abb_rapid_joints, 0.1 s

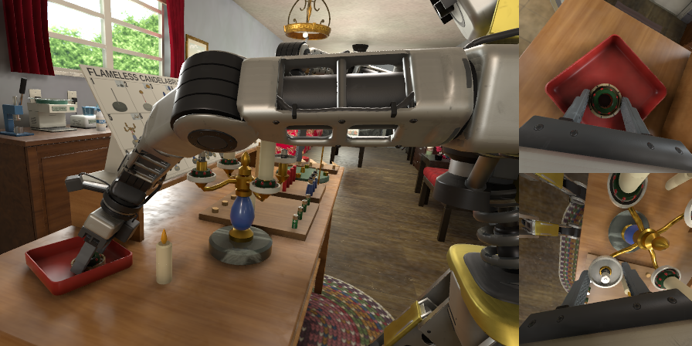R joints 108 33 -95 113 -75 88 -40, 371 -87 219, 0 0 -100, 87 49 0, 57. L joints 88 15 -123 54 -103 48 73, 662 186 20, 47 17 -87, 33 -94 0, 55. Torso joints 380. Base. Camera 186 566 340, 34 -91 -24, -93 -36 7
T_ROB_R: MoveAbsJ [107.6,32.7,-95.2,113.0,-74.6,88.4,-40.1], vmax, fine, tool0;
T_ROB_R: g_MoveTo 57.0;
T_ROB_L: MoveAbsJ [87.7,14.9,-123.0,53.7,-103.1,48.3,73.2], vmax, fine, tool0;
T_ROB_L: g_MoveTo 55.5;
Set_torso [379.9];
Set_base [0.0,0.0,0.0];

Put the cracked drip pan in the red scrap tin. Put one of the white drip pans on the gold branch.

T_ROB_R: MoveAbsJ [107.1,32.7,-95.6,113.3,-75.3,87.9,-39.9], vmax, fine, tool0;
T_ROB_R: g_MoveTo 47.0;
T_ROB_L: MoveAbsJ [87.7,14.9,-123.1,53.8,-103.2,48.3,73.3], vmax, fine, tool0;
T_ROB_L: g_MoveTo 45.5;
Set_base [0.1,0.0,0.0];
